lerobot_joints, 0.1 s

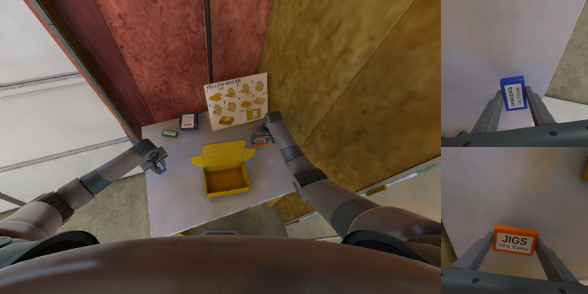R joints 31 11 -21 63 18 -77 9, 702 -243 61, 20 2 -98, -7 100 0, 88. L joints 22 41 -50 97 31 -80 84, 524 341 63, 16 13 -98, -66 76 0, 47. Torso joints 942. Base. Head 0 57. Camera 127 1 893, 54 0 -84, 0 -100 0
{"right_j1.pos": 31.1, "right_j2.pos": 11.2, "right_j3.pos": -20.7, "right_j4.pos": 62.6, "right_j5.pos": 18.1, "right_j6.pos": -77.4, "right_j7.pos": 8.7, "right_grip.pos": 69, "left_j1.pos": 21.8, "left_j2.pos": 41.4, "left_j3.pos": -49.8, "left_j4.pos": 96.6, "left_j5.pos": 31.3, "left_j6.pos": -79.7, "left_j7.pos": 83.7, "left_grip.pos": 37, "t1.pos": 942.2, "forward.pos": 0.0, "left.pos": 0.0, "turn_left.pos": 0.0, "pan.pos": -0.1, "tilt.pos": 57.3}

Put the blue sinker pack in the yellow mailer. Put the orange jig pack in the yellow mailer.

{"right_j1.pos": 27.3, "right_j2.pos": 14.4, "right_j3.pos": -19.6, "right_j4.pos": 77.4, "right_j5.pos": 19.5, "right_j6.pos": -87.4, "right_j7.pos": 10.6, "right_grip.pos": 67, "left_j1.pos": 21.7, "left_j2.pos": 43.9, "left_j3.pos": -50.4, "left_j4.pos": 107.8, "left_j5.pos": 32.2, "left_j6.pos": -86.5, "left_j7.pos": 86.2, "left_grip.pos": 35, "t1.pos": 941.8, "forward.pos": 0.1, "left.pos": -0.2, "turn_left.pos": 0.0, "pan.pos": -0.1, "tilt.pos": 57.2}
